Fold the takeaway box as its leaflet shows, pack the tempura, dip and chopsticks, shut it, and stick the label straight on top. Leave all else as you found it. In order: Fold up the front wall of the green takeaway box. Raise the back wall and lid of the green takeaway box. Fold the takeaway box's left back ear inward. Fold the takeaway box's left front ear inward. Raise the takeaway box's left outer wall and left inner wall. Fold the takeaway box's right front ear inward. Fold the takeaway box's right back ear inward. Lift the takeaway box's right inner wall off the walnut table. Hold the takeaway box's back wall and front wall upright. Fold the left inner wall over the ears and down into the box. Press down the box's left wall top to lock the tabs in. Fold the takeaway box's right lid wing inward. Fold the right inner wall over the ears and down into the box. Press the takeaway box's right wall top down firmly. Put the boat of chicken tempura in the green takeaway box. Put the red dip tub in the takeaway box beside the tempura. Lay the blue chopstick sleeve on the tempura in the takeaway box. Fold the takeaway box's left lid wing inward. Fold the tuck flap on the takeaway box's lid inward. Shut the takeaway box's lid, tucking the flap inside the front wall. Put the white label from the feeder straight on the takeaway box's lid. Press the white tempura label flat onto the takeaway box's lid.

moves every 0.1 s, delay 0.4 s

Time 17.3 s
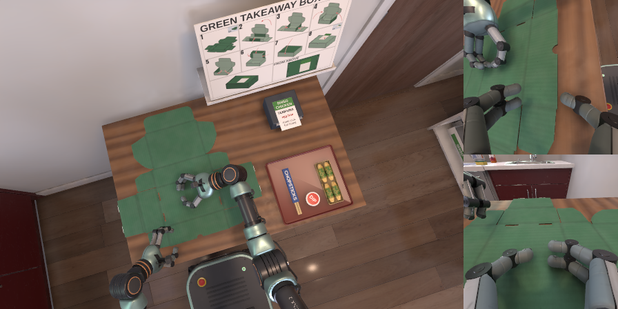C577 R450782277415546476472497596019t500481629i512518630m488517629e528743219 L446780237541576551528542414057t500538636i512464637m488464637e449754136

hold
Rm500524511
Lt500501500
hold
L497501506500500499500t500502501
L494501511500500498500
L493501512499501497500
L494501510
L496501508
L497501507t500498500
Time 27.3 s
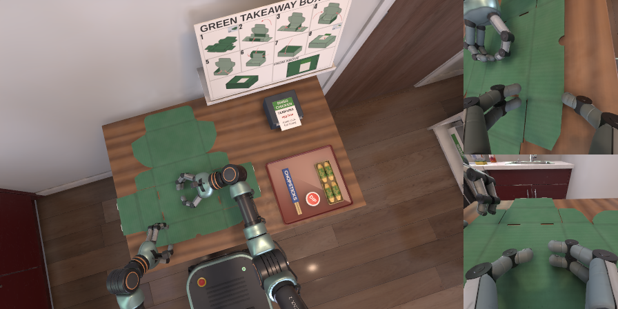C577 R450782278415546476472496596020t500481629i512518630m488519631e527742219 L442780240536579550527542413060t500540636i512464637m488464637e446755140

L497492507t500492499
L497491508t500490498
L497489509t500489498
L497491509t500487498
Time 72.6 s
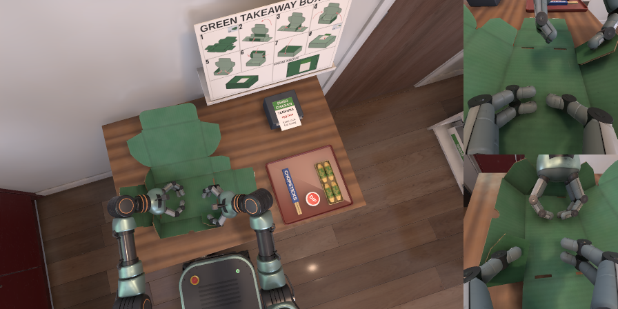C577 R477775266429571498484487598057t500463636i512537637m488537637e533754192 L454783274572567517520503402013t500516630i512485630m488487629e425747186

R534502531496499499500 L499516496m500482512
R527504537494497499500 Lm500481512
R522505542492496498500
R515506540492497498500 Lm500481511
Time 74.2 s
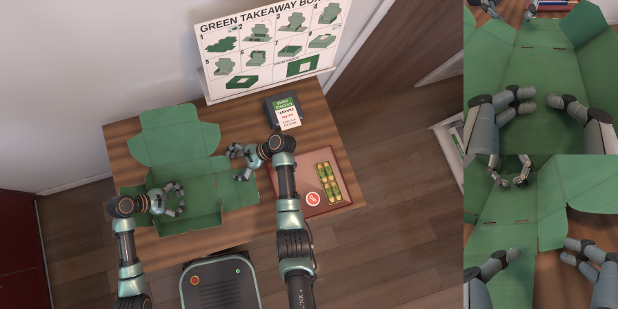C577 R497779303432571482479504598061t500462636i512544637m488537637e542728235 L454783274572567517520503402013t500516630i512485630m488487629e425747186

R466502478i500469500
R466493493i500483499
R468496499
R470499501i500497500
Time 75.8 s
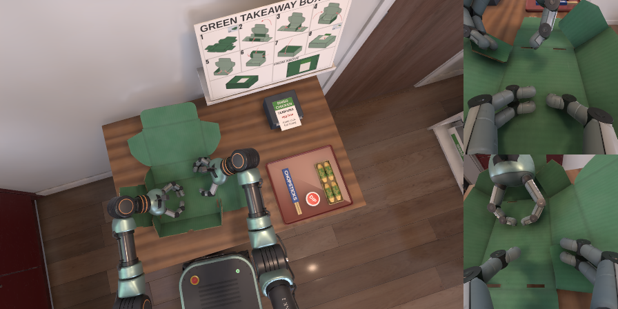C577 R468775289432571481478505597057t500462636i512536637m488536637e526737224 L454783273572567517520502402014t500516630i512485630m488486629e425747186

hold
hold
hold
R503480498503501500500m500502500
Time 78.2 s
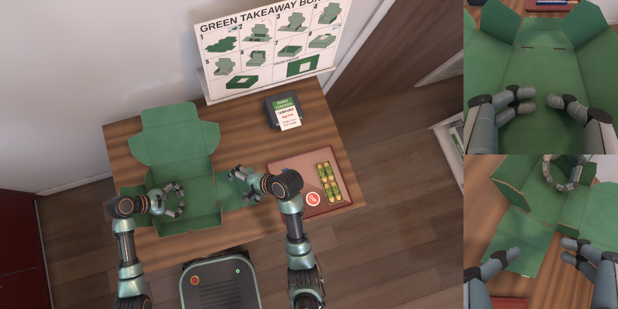C577 R505761284446583510442454567058t500462636i512536637m488537637e553747209 L454783273572567517520503402013t500516630i512485630m488486629e424747186

R508511505510490492500 Lm500477512
R508512504510490492500
R508512504509491494500
R508514504507493495500
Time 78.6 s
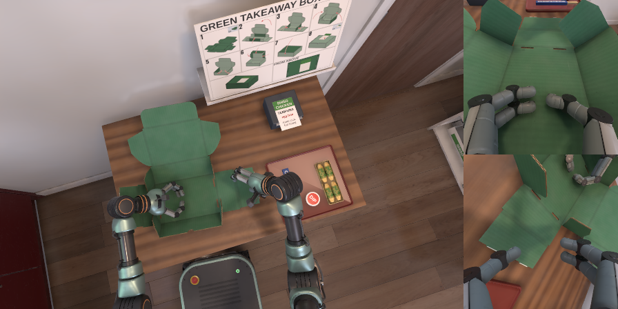C577 R509766286453587515428452550058t500462636i512536637m488537637e554748207 L454783273572567517520503402013t500516630i512485630m488486629e425747186

R506516504505495496500
R505518503503497497500
R503518502
R502512502
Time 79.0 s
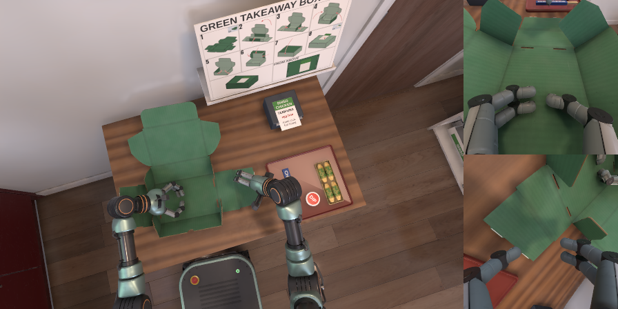C577 R513771287460589522417454532058t500462636i512536637m488537637e554749204 L454783273572567517520503402013t500516630i512485630m488486629e425747186

R500505502
hold
hold
hold
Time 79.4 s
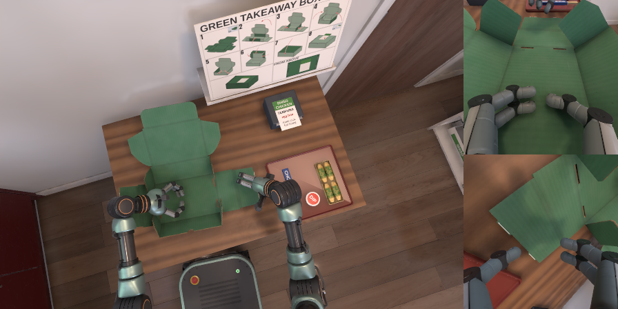C577 R516778288462589525414456525058t500462636i512536637m488537637e555750201 L454783273572567517520503402014t500516630i512485630m488486629e424747186

hold
R499500502
R498500502
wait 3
R499502502
R499504501
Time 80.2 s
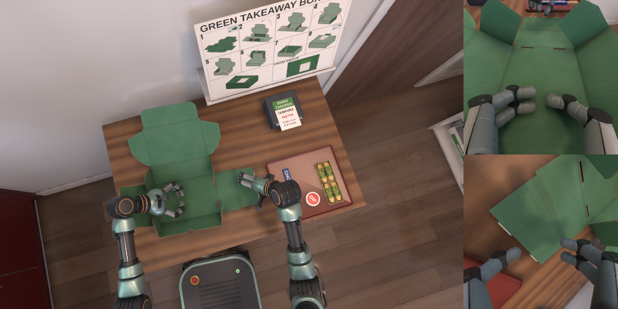C577 R516779288462589525414456525058t500462636i512536637m488537637e555750200 L454783273572567517520503402014t500516630i512485630m488486629e424747186

R499505501
R500504501
R500503502
R499503502
hold
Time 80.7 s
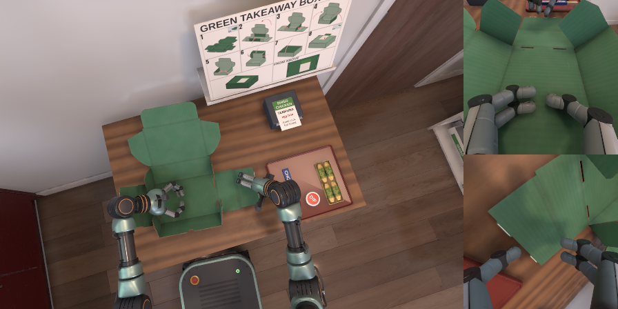C577 R516780288462589525414456525058t500462636i512536637m488537637e555750200 L454783273572567517520503402014t500516630i512485630m488486629e425747186

hold
hold
R497502500
R495502499500501500500
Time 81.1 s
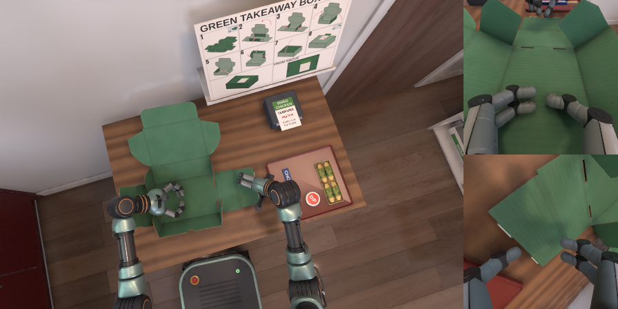C577 R516780288462589525414456525058t500462636i512536637m488537637e555750200 L454783273572567517520503402014t500516630i512485630m488486629e424747186

R492502499
R490501500
R493500501
R494498500t500501501
R494494500t500503501
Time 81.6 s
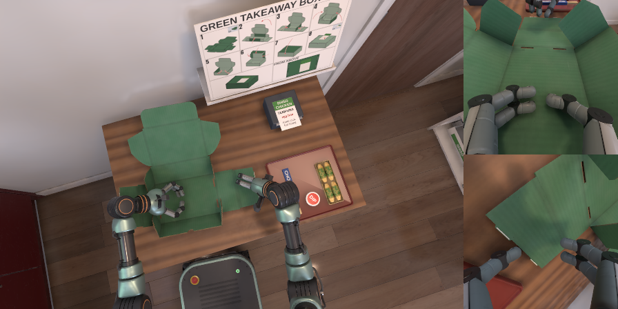C577 R514781288462589525414456526057t500462636i512536637m488537637e554751199 L454783273572567517520503402014t500516630i512485630m488486629e424747186

R494490500
R494486500t500506500
R493484499t500508499
R492482499
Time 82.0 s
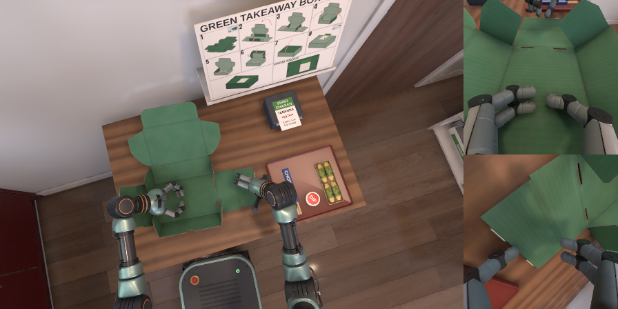C577 R513780287463589525413457526062t500458637i512536637m488537637e552751199 L454783273572567517520502402014t500516630i512485630m488486629e424747186

R493483500t500509498
R502489502t500509498
R512499504t500508498
R514514505
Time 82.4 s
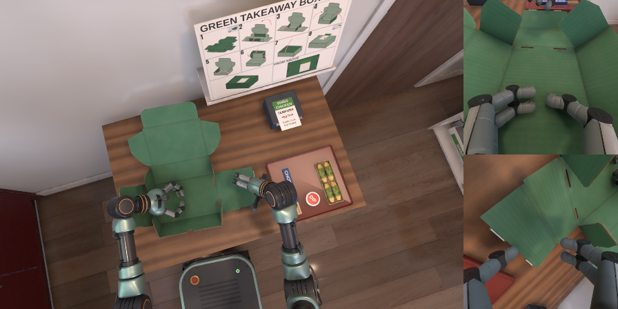C577 R512774287463589526413457525062t500457638i512536637m488537637e551751201 L454783273572567517520503402014t500516630i512485630m488486629e424747186

R510527505t500500499
R504527503t500496501
R500520502t500495501
R498511501
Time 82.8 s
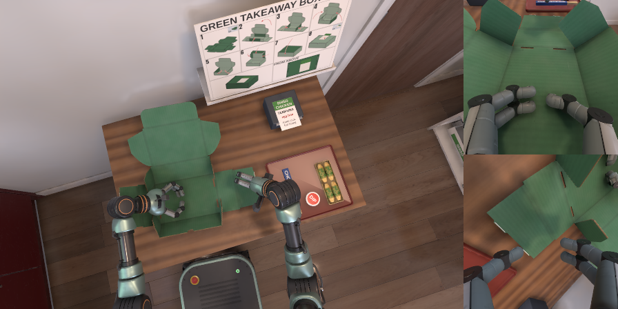C577 R515770288463589525414456526053t500466636i512536637m488537637e554749203 L454783273572567517520503402014t500516630i512485630m488486629e425747186

hold
R499500502500500500500
hold
R499501502
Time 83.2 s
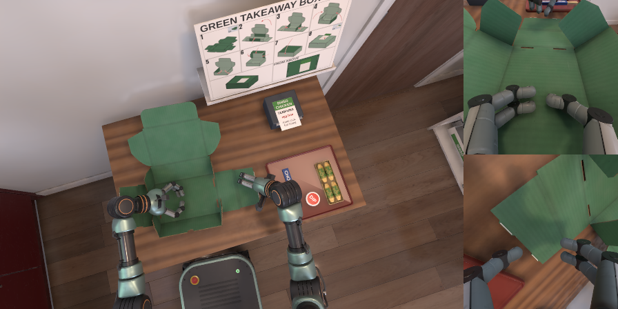C577 R516780288462589525414456526056t500463636i512536637m488537637e556750200 L454783273572567517520503402014t500516630i512485630m488486629e424747186

R498502501
R496503501
R494502501
R492501500
R492501500
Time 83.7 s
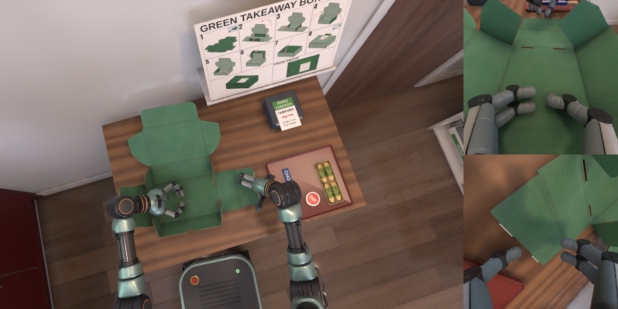C577 R516780288462589525414456526057t500462636i512536637m488537637e556750200 L454783273572567517520503402014t500516630i512485630m488486629e424747186

R493501500t500499501
R494500500
R494498500t500502500
R494493499
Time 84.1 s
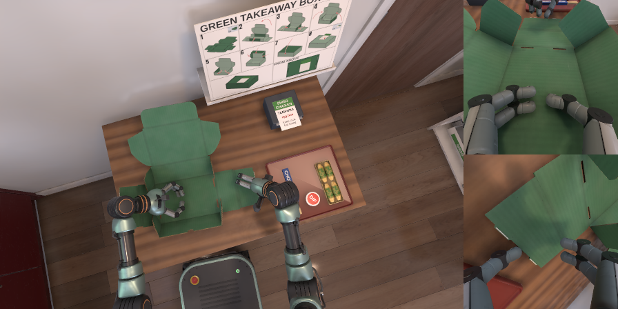C577 R514781288462589526414456526057t500462636i512536637m488537637e553751199 L454783273572567517520503402014t500516630i512485630m488486629e424747186

R494486500t500504499
R493479499t500506499
R490476499t500507499
R488475499t500507499
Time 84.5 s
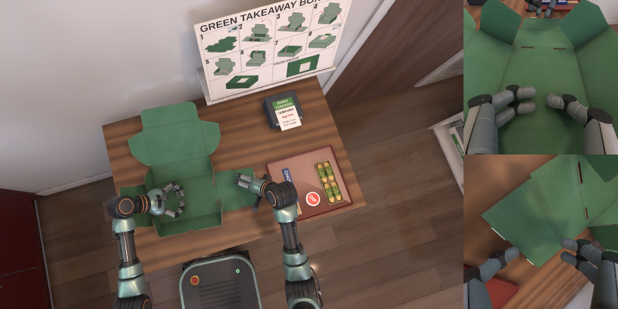C577 R513780288463589525414457526061t500459637i512536637m488537637e552751199 L454783273572567517520503402014t500516630i512485630m488486629e424747186

R486474498t500507499
R483475498t500507499
R482476498t500506499
R487485500
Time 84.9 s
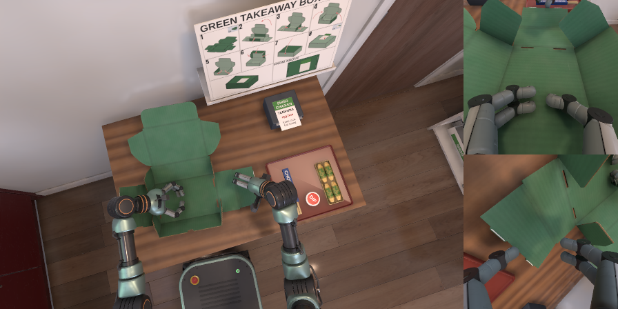C577 R512772287463589526414457525061t500459637i512536637m488537637e551750202 L454783273572567517520503402014t500516630i512485630m488486629e424747186

R494494501
hold
hold
R490497501502500493500t500502500
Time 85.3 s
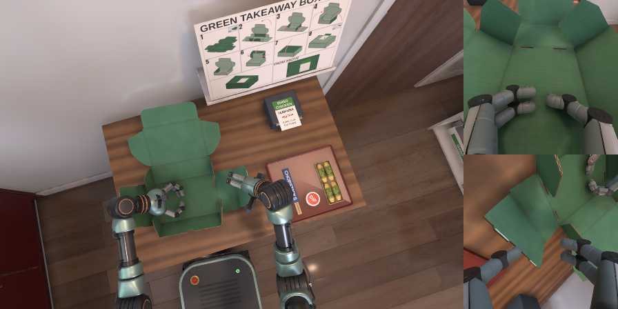C577 R506760286463589525414456526057t500463636i512536637m488537637e544749206 L454783273572567517520503402014t500516630i512485630m488486629e424747186

R481492499503500486500
R476490497501498488500t500501500
R477492498499495494500
R480495498499494500500t500501500 Lm500478511
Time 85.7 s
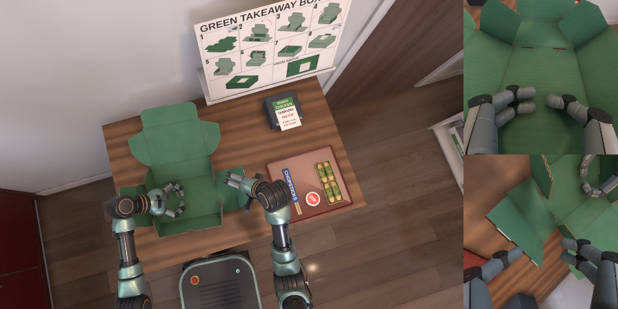C577 R505759285462589525414456526055t500464636i512536637m488537637e543749206 L454783273572567517520503402014t500516630i512485630m488486629e424747186

R482496499499493505500
R483498499498493506500t500501500
R486499500498494505500
R498501502500500501500t500500499
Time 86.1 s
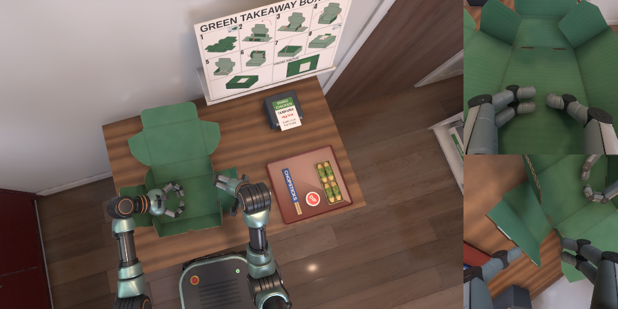C577 R497755284475593526407469522056t500463636i512536637m488537637e522747206 L454783273573567517520503402014t500516630i512485630m488485629e425747186

R511504504501505496500
R517506505501508493500
R519507506501508494500
R519509506501506501500t500500501
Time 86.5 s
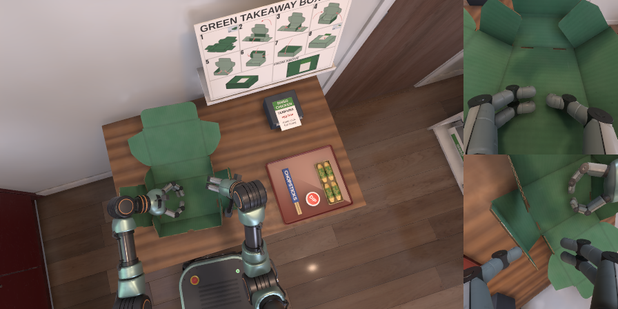C577 R490753283466592522408463514056t500463636i512536637m488537637e520746207 L454783273572567517520503402014t500516630i512485630m488485629e424747186

R520510506499504508500
R521512506497502514500t500500501
R521511507496501517500 Lm500479512
R517506507494503515500
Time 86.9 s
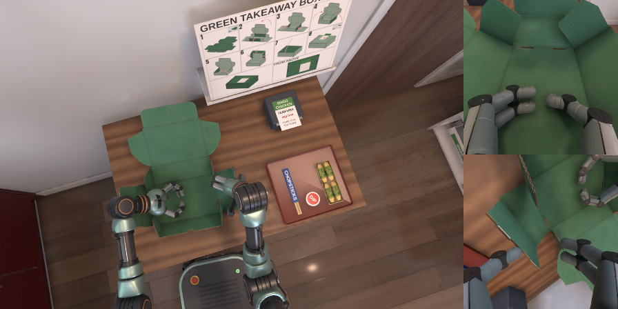C577 R497755284475593526407469522057t500463635i512536637m488537637e521747206 L454783273572567517520502402014t500516630i512485630m488485629e425747186

R510501507491505511500
R506500508490506508500
R507501509490507507500
R508501509490507508500
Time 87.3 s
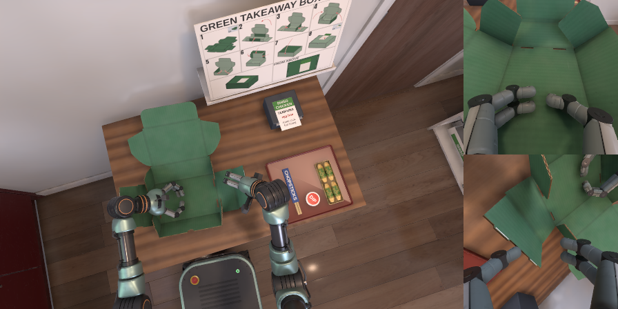C577 R506759286461588525415455526058t500462636i512537637m488537637e545749207 L454783273572567517520503402014t500516630i512485630m488485629e425747186

R508500508491506508500
R507501508491506508500
R507501508490506508500
R508501508490506508500
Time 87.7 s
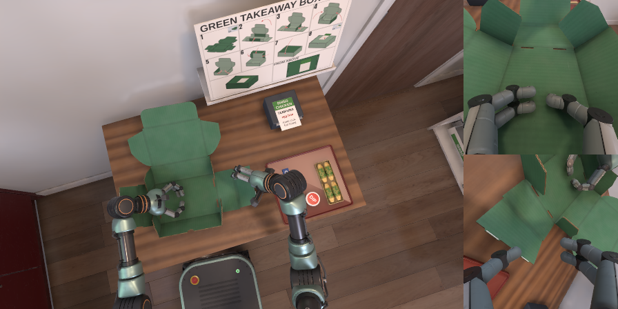C577 R510759288450585517425448540057t500462637i512537637m488537637e556745210 L454783273572567517520503402014t500516630i512485630m488486629e425747186

R507501508491506507500
R504501505495504504500
R501500503
hold
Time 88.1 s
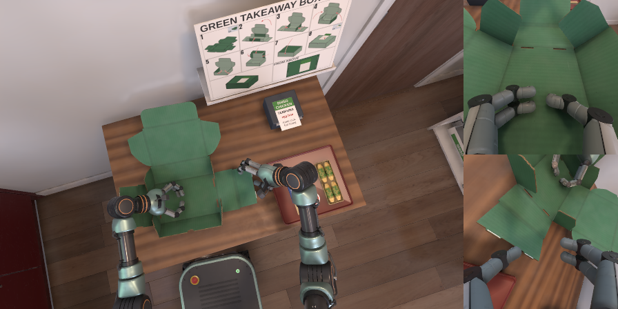C577 R513759291441580510436446555057t500462637i512537637m488537637e562742214 L454783273572567517520503402014t500516630i512485630m488486629e424747186

R498501501500500500500
Rt500499500i500501500
Rt500490502i500510503m500509503
Rt500468504i500531505m500531505
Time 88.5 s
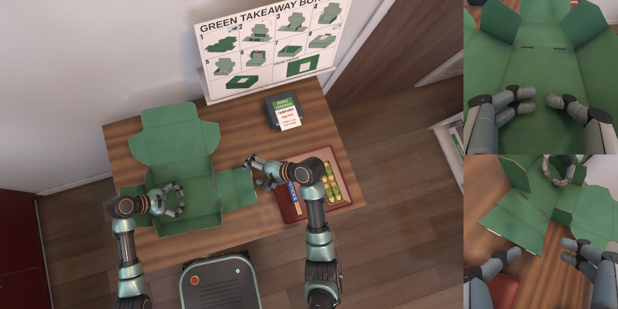C577 R515759293436577508443447563057t500462637i512537637m488537637e565740215 L454783273572567517520503402014t500516630i512485630m488486629e424747186

Rt500448496i500547500m500547500
Rt500448488i500552491m500552491
Ri500536488m500535488
Ri500519490m500520489
R499500502t500493494i500509493m500509493
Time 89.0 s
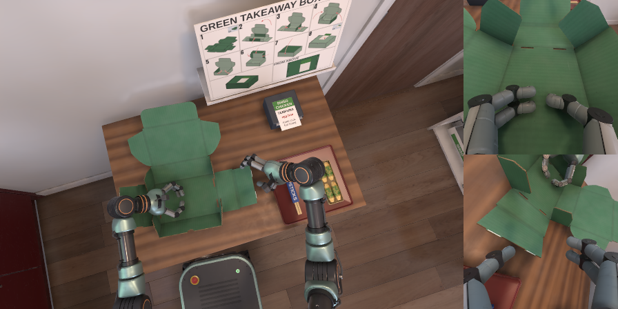C577 R515759293436576508443446563093t500444641i512554642m488554643e565740215 L454783273572567517520503402014t500516630i512485630m488486629e424747186

Rm500506496
R499501502499500500500t500498498
R496503501494502500500
R493504500488504501500
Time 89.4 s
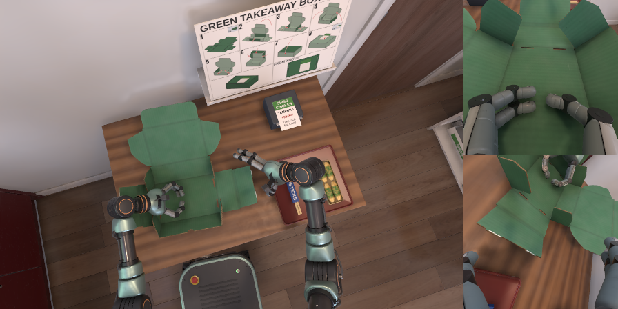C577 R515759293436577508443446563126t500401628i512598632m488598631e565740215 L454783273572567517520503402014t500516630i512485630m488486629e424747186

R491505500486504501500
R491505500485504501500
R492505501485504500500
R492505501485505500500
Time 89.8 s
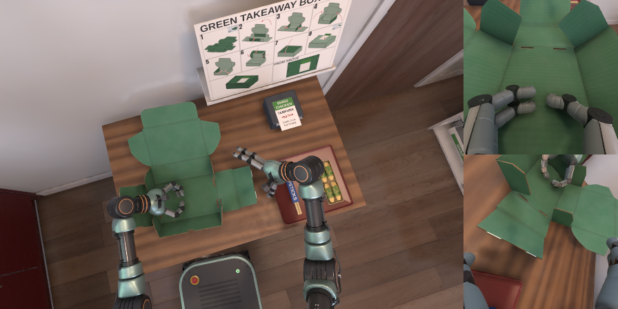C577 R514760293436577504445450567126t500399626i512599631m488603628e564740216 L454783273572567517520503402014t500516630i512485630m488486629e424747186

R492505500485505501500
R492505500485504501500
R492505500486504501500
R491506500486505501500
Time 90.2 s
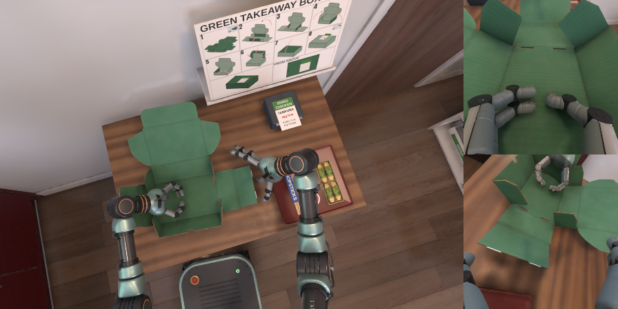C577 R511761292435575491450466580126t500399626i512599631m488603628e559738221 L454783273572567517520503402014t500516630i512485630m488486629e424747186

R491506500485505501500
R492505500485505501500
R492505500485504500500 Lm500478512
R492506499486504500500
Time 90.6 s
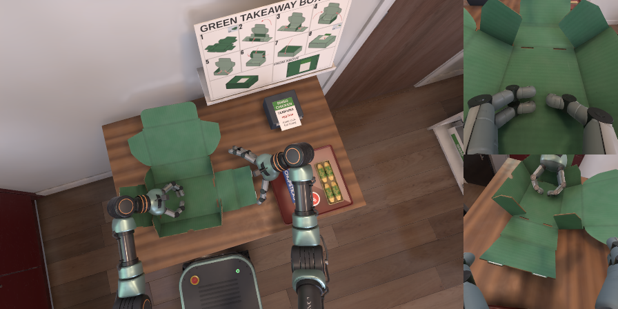C577 R508763291432571480456483588126t500399626i512599631m488603628e554736225 L454783274572567517520503402013t500516630i512485630m488486629e424747186

R491506500486504501500
R491507500487504501500
R489511502489504502500
R487516504491503502500
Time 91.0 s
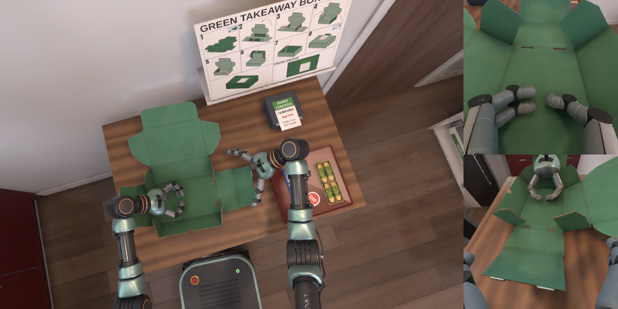C577 R504765290430564469463503593126t500399626i512599631m488603628e550734229 L454783273572567517520503402013t500516630i512485630m488486629e424747186

R484521505494502502500
R482523506497501503500
R479517507500501503500
R478510507501501502500 Lm500477511
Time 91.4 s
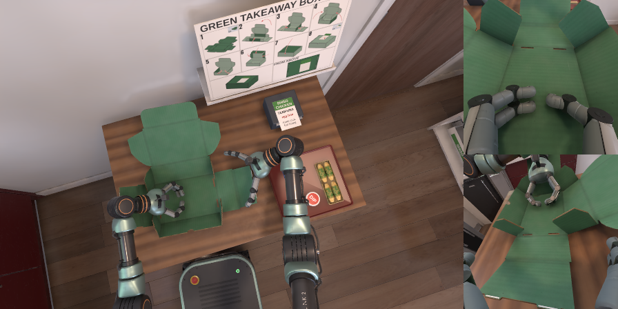C577 R500769289426556462468520593126t500399626i512599631m488603628e547731232 L454783273572567517520503402014t500516630i512485630m488486629e425747186

R479505504501500501500
R482502502501499500500
R484500498501498500500
R487499496500497500500
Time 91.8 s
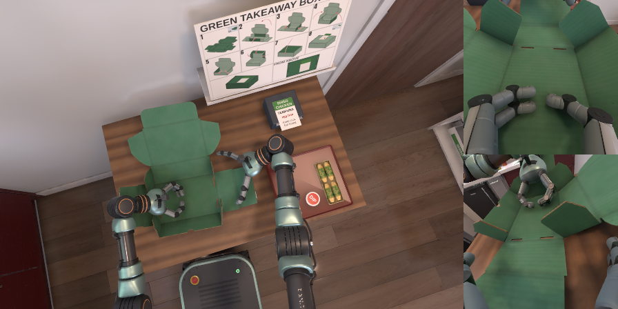C577 R493776291423551461468522592126t500399626i512599631m488603628e541724238 L454783274572567517520503402013t500516630i512485630m488486629e425747186

R493499491501494501500i500504497
R498498488503492501500i500505497
R500499491503494500500i500505497
R500500496501497500500i500502498
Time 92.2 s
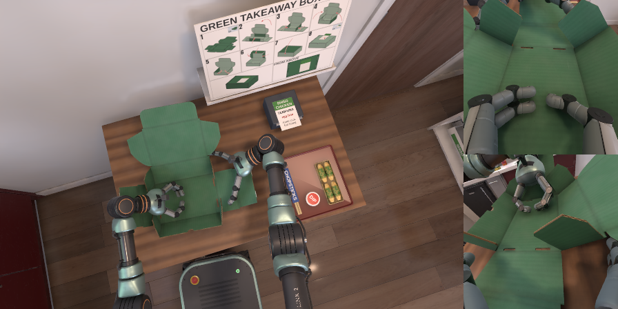C577 R485777291424551461466520592126t500399626i512599631m488603628e536722240 L454783274572567517520503402014t500516630i512485630m488485629e425747186

R499501500i500499501
Ri500497502 Lm500479512
Ri500497502
hold
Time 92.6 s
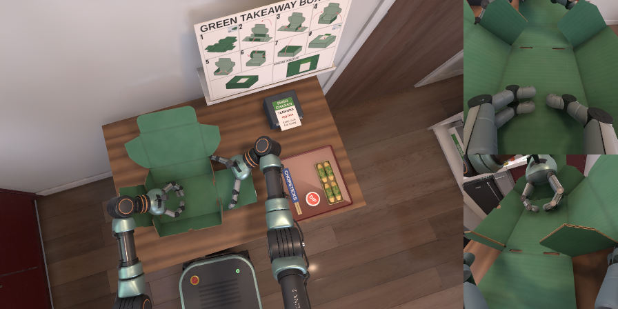C577 R485777287426552457459517590126t500399626i512606626m488603628e536726237 L454783274572567517520503402014t500516630i512485630m488485629e425747186

Ri500498501
Lm500480512
hold
Ri500502499
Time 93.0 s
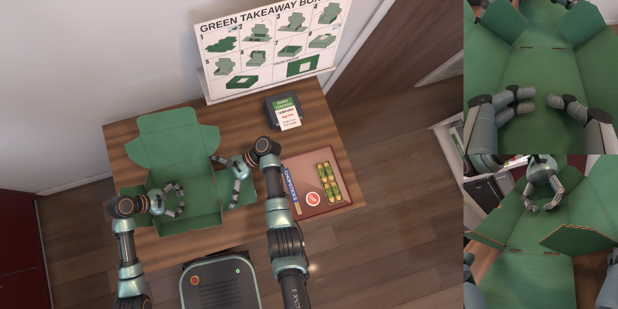C577 R484777287426552456459517590126t500399626i512603628m488603628e535725237 L454783274572567517520503402014t500516630i512485630m488485629e425747186

Ri500503498
R501500496501497501500
R504499491503493501500
R505500487505493502500
R503503486507497503500
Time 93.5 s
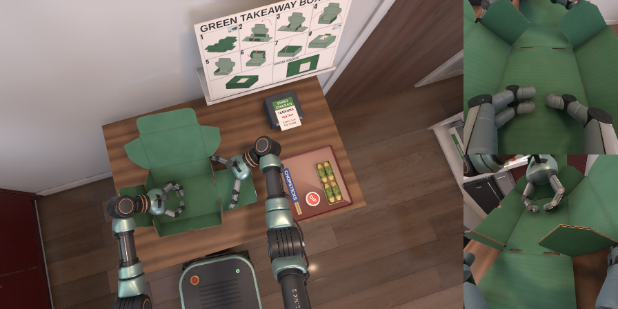C577 R485777287426552456459518590126t500399626i512601630m488603628e535725237 L454783274572567517520503402014t500516630i512485630m488485629e424747186

R500506485509501504500i500498502
R497507485509504505500
R494508487509507505500i500497502
R492508490508509504500i500496503
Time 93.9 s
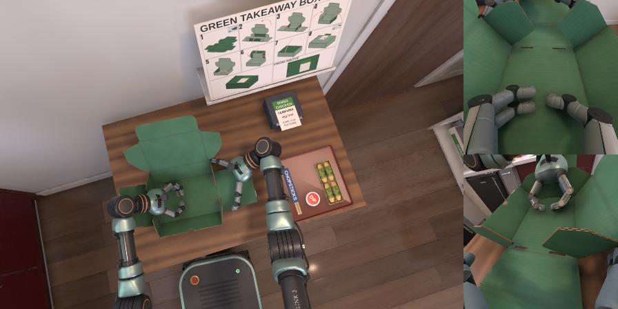C577 R486776284428552454453513587126t500399626i512604627m488603628e536729234 L454783274572567517520503402014t500516630i512485630m488486629e424747186

R490507492506510503500i500495503 Lm500480512
R489507494505511503500i500497502
R488505495503511502500
R487503496501510500500
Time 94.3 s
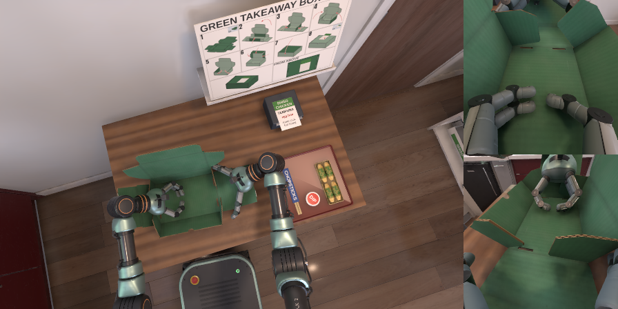C577 R486779278422553467459497591126t500399626i512605626m488603628e541742220 L454783274572567517520503402014t500516630i512485630m488486629e424747186

R490502497499507500500i500499501
Ri500499501
hold
Ri500498501
